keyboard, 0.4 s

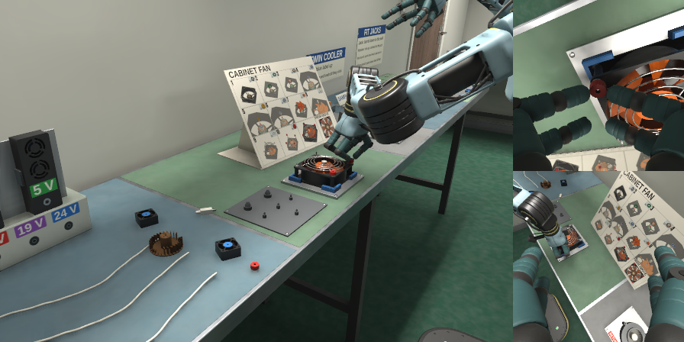R 411 75 1234, -77 60 -21, -32 -9 94, 112, tips 19 -66 131, 19 66 131, -19 66 131, -19 -66 131. L 243 411 1045, -7 99 12, -83 0 -55, 14, tips 19 15 109, 19 -15 109, -19 -15 109, -19 15 109. Base. Camera 462, 0 39 92, 100 0 0

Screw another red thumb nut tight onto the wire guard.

L> a1 f1 w1 q1 x9 thumb 0 -5 0 index 0 4 0 middle 0 5 0 ring 0 -5 0
